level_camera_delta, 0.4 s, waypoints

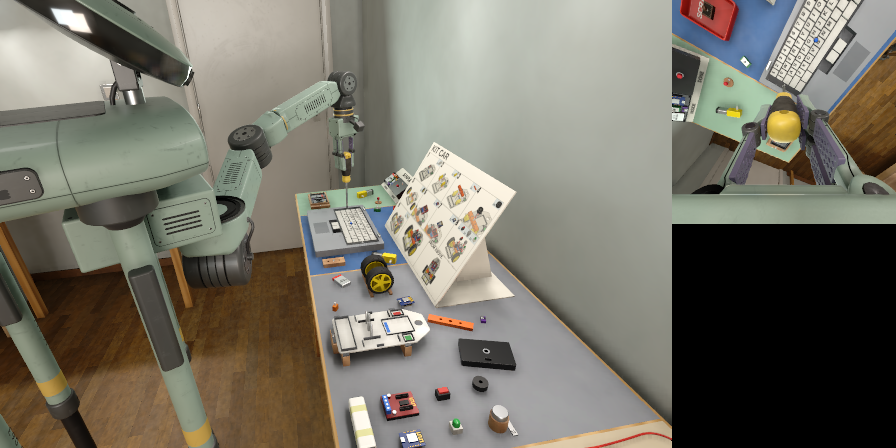R 13 365 1199, 0 100 0, -78 0 -63, 31. Base. Camera 555, -2 44 90, 100 5 0

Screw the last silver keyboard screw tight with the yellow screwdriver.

R501502500500510500490 B500500500
